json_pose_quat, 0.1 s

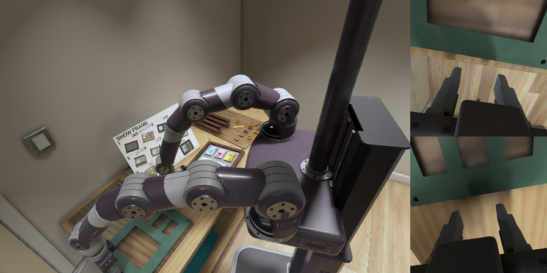R 469 2 64, 1 1 -100, 95 -31 0, 50. L 575 323 65, 0 0 -100, -95 31 0, 50. Base. Camera 89 534 870, 28 -75 -60, -96 -28 -9
{"right": {"position": [0.469, 0.002, 0.064], "rotation": [0.001, -0.808, -0.589, -0.004], "gripper": 0.050}, "left": {"position": [0.575, 0.323, 0.065], "rotation": [0.001, 0.587, -0.810, 0.001], "gripper": 0.050}, "base": [0.000, 0.000, 0.000]}

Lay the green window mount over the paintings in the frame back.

{"right": {"position": [0.475, -0.001, 0.042], "rotation": [0.001, -0.807, -0.591, -0.004]}, "left": {"position": [0.580, 0.320, 0.043], "rotation": [-0.005, 0.587, -0.810, 0.000]}}
